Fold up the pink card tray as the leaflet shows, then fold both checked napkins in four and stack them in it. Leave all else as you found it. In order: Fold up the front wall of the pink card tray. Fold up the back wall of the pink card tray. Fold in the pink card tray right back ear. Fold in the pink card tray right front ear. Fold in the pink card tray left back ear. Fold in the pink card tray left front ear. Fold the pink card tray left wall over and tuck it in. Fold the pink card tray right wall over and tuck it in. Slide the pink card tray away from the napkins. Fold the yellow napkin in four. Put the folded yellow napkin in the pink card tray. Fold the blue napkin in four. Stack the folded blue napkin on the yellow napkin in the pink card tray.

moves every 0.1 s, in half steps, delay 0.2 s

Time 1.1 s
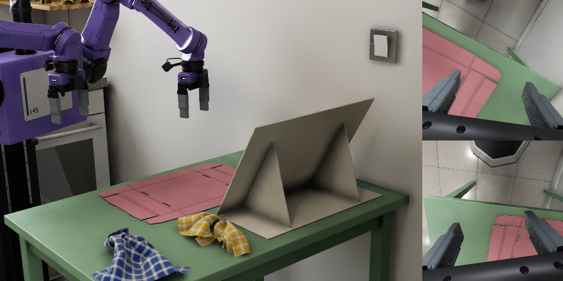C516 R400619715500600500557500583094e329552672 L485630764500600500557500582094e424537808

hold
B505500500
B517500500
B532500501
B545500501
B553500501
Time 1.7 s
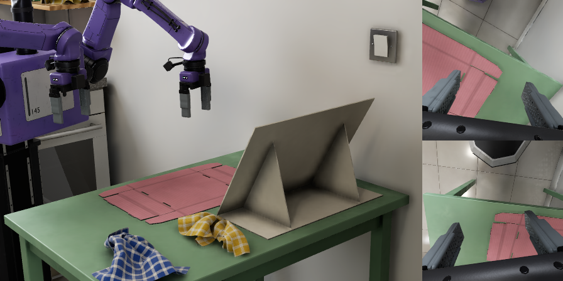C516 R405618711501600499556500583094e335552668 L489629760501600500557500582094e430537804

B553500501
B547500501
B536500501
B520500501
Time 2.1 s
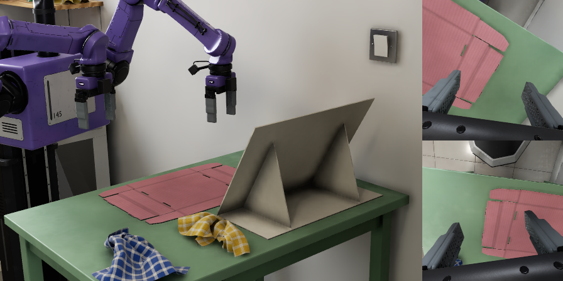C516 R427619697500600500556500583094e353552656 L511631746500600500556500583094e448537792

hold
hold
hold
hold
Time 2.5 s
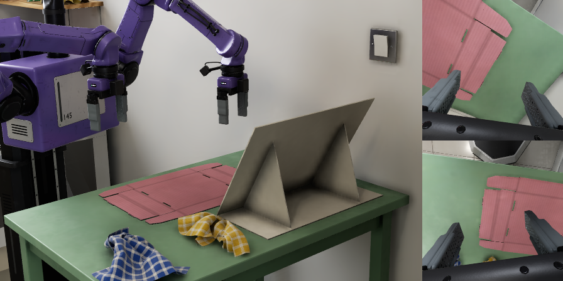C516 R429619696500600500556500583094e357552653 L513630745500600500556500583094e452538789

hold
hold
hold
hold
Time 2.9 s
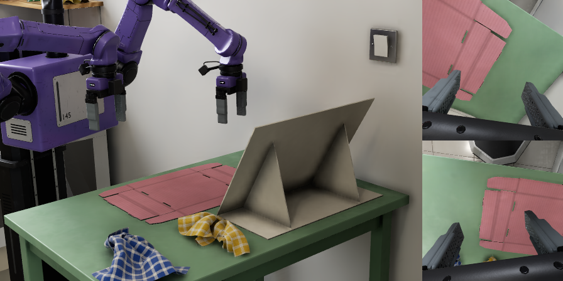C516 R429619696500600500556500583094e357552653 L513631745500600500556500583094e452537790

R501504504500496500500
R508510506500492500500 L499504496498500501493
R516524516500480500500 L494510489497502503500
R523534524498468501500 L488516483496506506488
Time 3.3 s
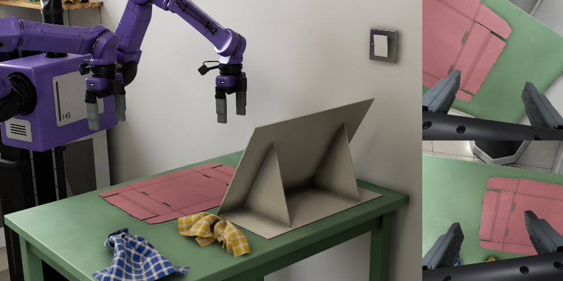C516 R429620696500600500554500584094e358552653 L513630745500600500556500583087e452537790

R527542531498460501500 L480526473492510509500
R530546532498458501500 L473534465489512510489
R532546532499458498500e560522497 L469538458487512511500
R529546530499458498500e560524497 L468538456487512511489
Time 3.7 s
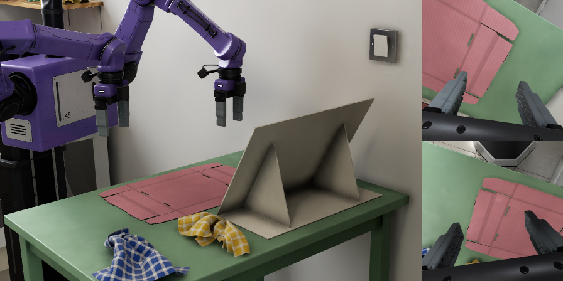C516 R433626701499600499535501594094e367553654 L510634741495600496560506580064e455539790

R530544532499458498500e559526499 L469538458487512513500
R530546532499458498500 L469538458487514513488
R532546534499458498500 L469538458487514513500
R532548534500458500500 L469536458487512511489
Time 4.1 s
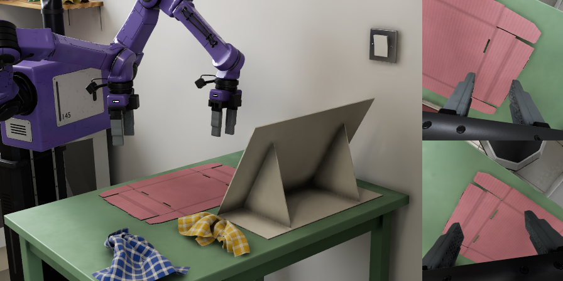C516 R439634707500600498510502599094e378557654 L504641733488599489565517574041e460542789

R530546532498458501500 L469536458487512511500
R530546532499458498500e558536508 L469536458487512511489
R530546532499458498500e554538510 L469536458487514513500
R530546532499458498500e552540510 L472538459487512513489
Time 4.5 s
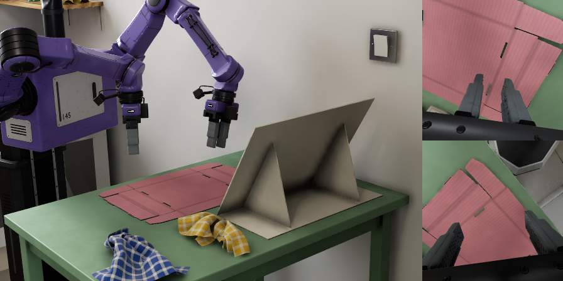C516 R444643712501600497484503599094e389562656 L498648725480596483569527567019e466546788

R530546532497458499500e551538515 L469538458487512513500
R530544532497458499500 L470536460487512513494
R530546532500458500500 L473532465489512510500
R529544530500460500500 L479524473490508508500
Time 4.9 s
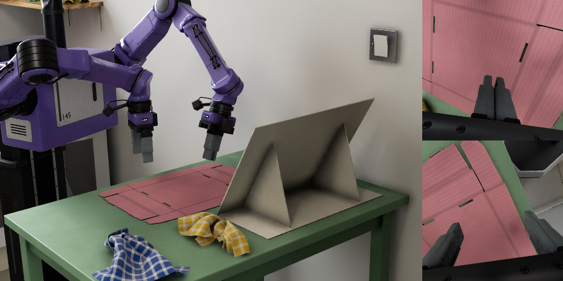C516 R450651718502600496459504591094e398569659 L493655718471593478572537559000e472552786

R522534522499470498500 L488516483493504504500
R513520515499480498500 L492508490
R506508506
hold
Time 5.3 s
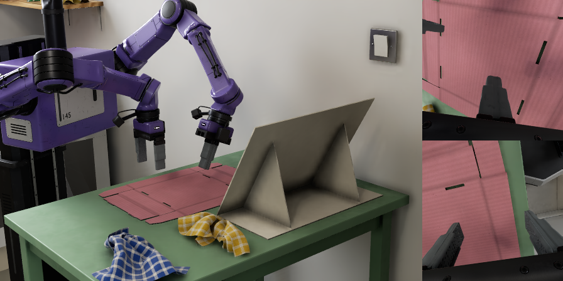C516 R454658722502600496441504581094e405575661 L491658714466591475572542555000e475556785

hold
hold
R500504500 L500502500
R499508498 L498508501
R499522496e505518496 L498522501
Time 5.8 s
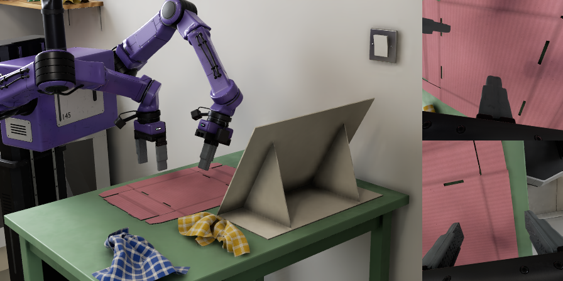C516 R454658723503600497440504580094e405575662 L490658714467591474572542555000e475556785

R498536494e507524496 L496534499500502500500
R498546494e509528495 L496542499
R498546494e510528499 L496540499
R499532496 L496530499
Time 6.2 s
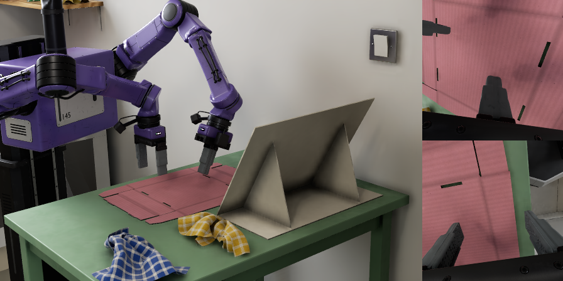C516 R454663722502600497440504580094e406578661 L490663714466591475573542554000e476559783

R499520498 L498518501
hold
L500504500
hold
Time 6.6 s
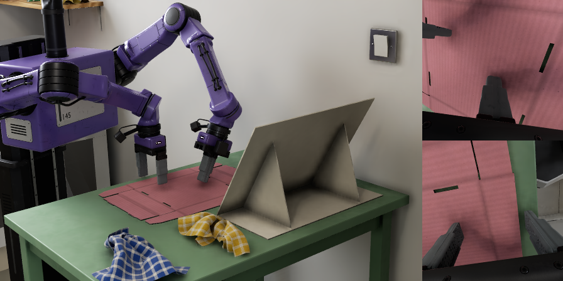C516 R454668721503600497440504580094e407581661 L489668714466591475573542554000e478561782

R500500500
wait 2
L500504500
L500506500
L500510500
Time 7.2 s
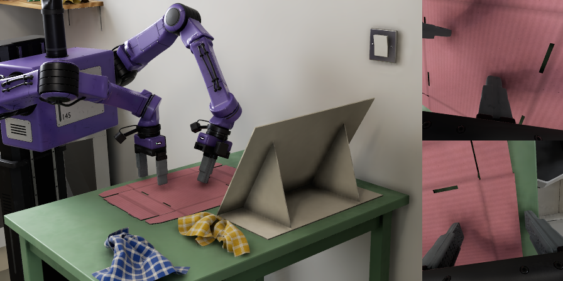C516 R454668721503600497440504580094e407581661 L489668714466591475573542554000e478561782

L500508500
L500510500
L500510500
L500512500
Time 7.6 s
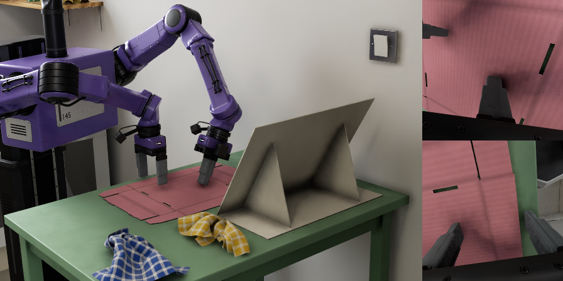C516 R454668721503600497440504580094e407581661 L489669714466591475573542554000e478562781

hold
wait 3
R502502499 L500512500
hold
R502504499
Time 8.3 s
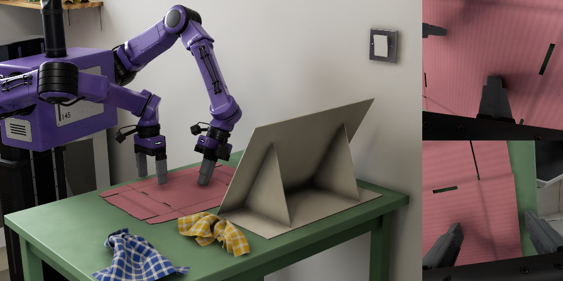C516 R454668722503600497440504580094e407581661 L489670714466591474573542554000e478563781

R502504499
R501506497
hold
R502504499
R502504499
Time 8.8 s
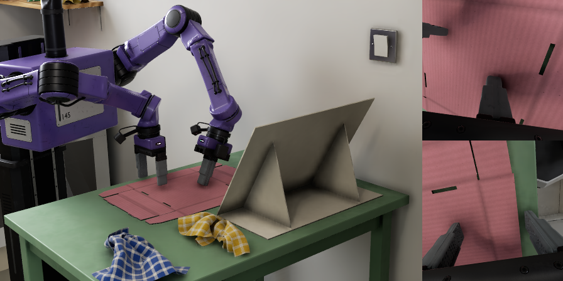C516 R454669721503600496440505580094e407582661 L489670714466591474573542554000e478563781

R502506499
hold
R502504499
R502504499
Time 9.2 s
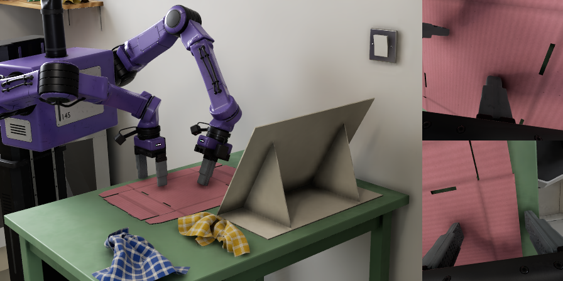C516 R454669722503600497440504580094e407582661 L489670714466591474573542554000e478563781

R502506499
hold
R502504499
R502504499
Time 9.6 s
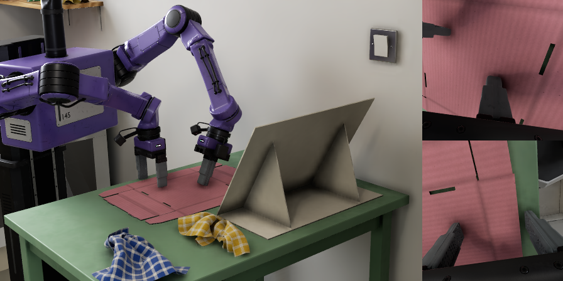C516 R454670722503600497440504580094e407582661 L489670714466591474573542554000e478563781

R501506497
R502500499
hold
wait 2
R501502497
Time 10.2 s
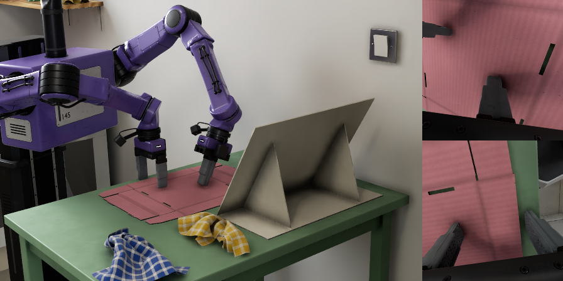C516 R454670722503600497440504580094e407582661 L489670714466591474573542554000e478563781

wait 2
R503502497
R505502496
R506502494
R506502494
R506502494
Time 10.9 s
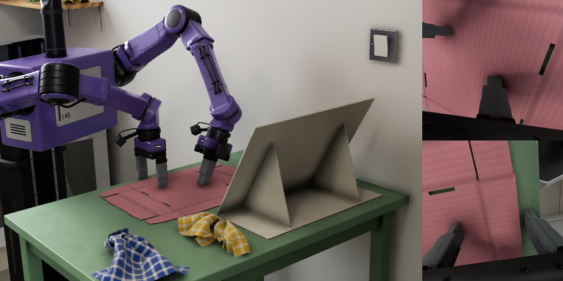C516 R454670721503600497440504580094e407582661 L489670714466591474573542554000e478563781

R506502494
R504502494
R504502494
R504502494
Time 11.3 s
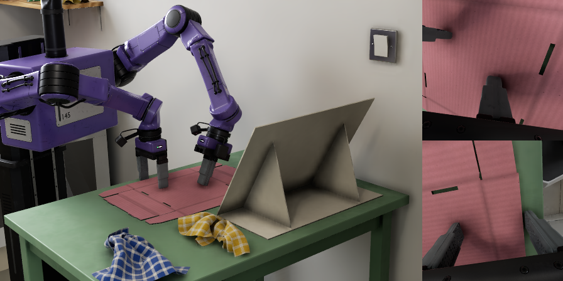C516 R455670720503600497440504580094e407582660 L489670714466591474573542554000e478563781

hold
hold
R505502496
hold
R504502494
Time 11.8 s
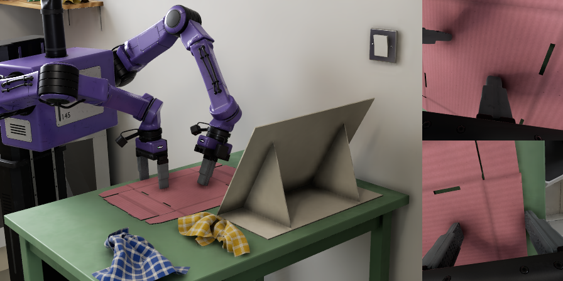C516 R455670720502600497440504580094e407582660 L489670714467591474573542554000e478563781

R502502499
hold
hold
R502502499
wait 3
R503502497
hold
hold
R503500497
R503498497
R503496497
R505494496
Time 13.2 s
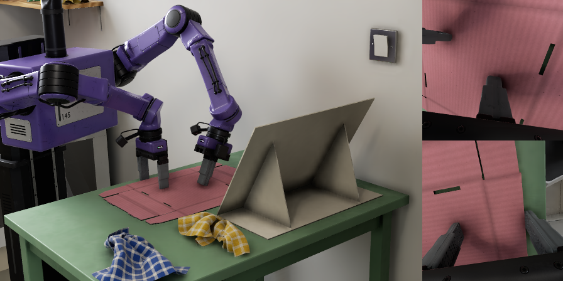C516 R455670720502600497440504580094e407582660 L489670714467591474573542554000e478563781

R505492496
R505492496
R505490496
R505488496
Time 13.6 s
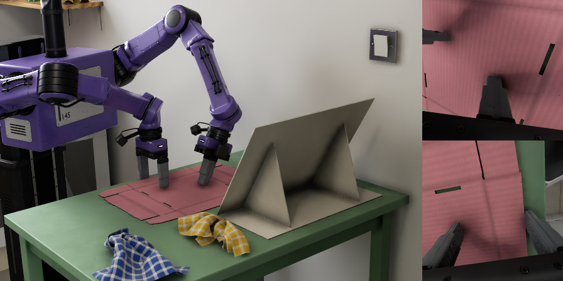C516 R455669720502600497440504580094e407582660 L489670714467591474573542554000e478563781

R505488496 L498514501
R503488497
R504488494 L498512501
R504488494
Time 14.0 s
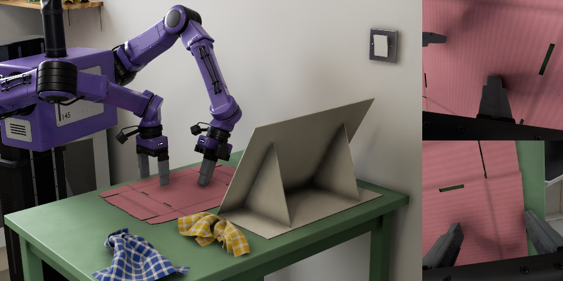C516 R456667719503600496440504580094e406580660 L489670714467591474573542554000e478563781

R506486494
R506486494
hold
hold
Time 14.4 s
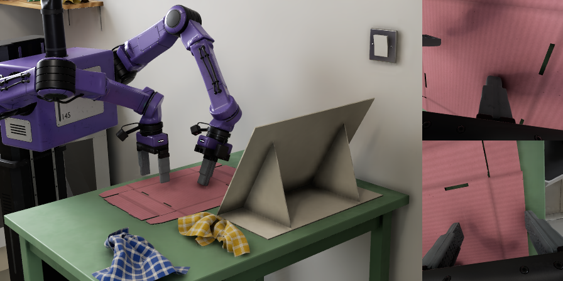C516 R456665718503600497440504580094e405579660 L489670714467591474573542554000e478563781

R503500497
hold
hold
hold
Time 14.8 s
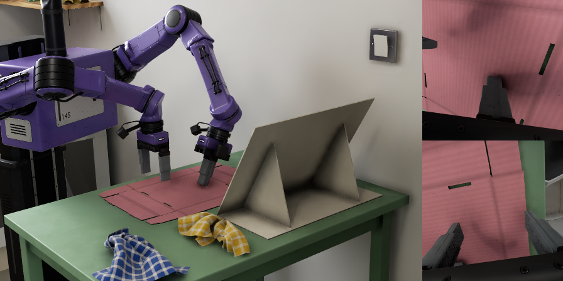C516 R456664718503600497440504580094e405579660 L489670714467591474573542554000e478563781

hold
hold
R504502499
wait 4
L498516501
L498518501
L498520501
hold
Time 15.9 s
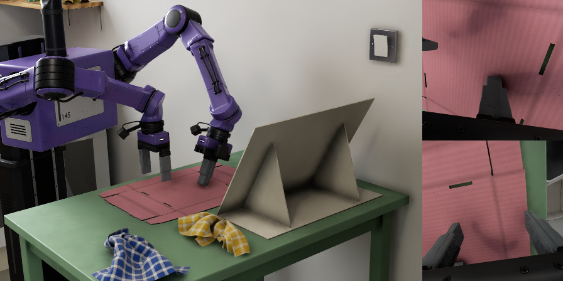C516 R457664718503600497440504580094e405579660 L489670714467591474573542554000e478563781

hold
L498520501
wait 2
R503504501
R503508508
R502516518501500502500 L498522501
R503522527e519518513
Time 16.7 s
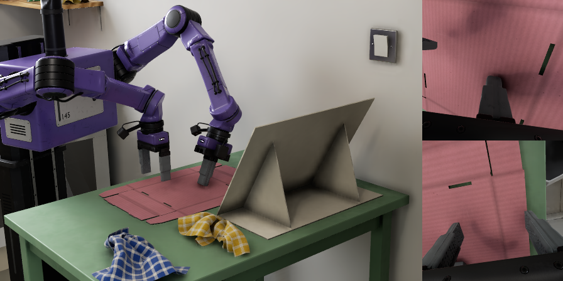C516 R457664718503600496440505580094e405579660 L489670714467591474573542554000e479563781

R504528524e519520513
R505528515503498501500
R506522504
R504514501
